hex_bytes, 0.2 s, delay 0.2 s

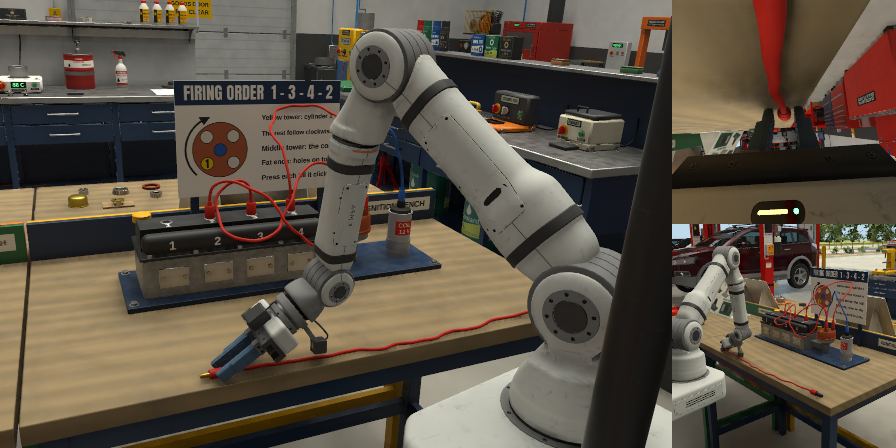R -161 543 851, -74 57 -35, 42 -1 -91, 24. Base. Camera 559, 1 32 95, 100 -4 0

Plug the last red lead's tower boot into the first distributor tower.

8017FB8028037FC806FF8800800800
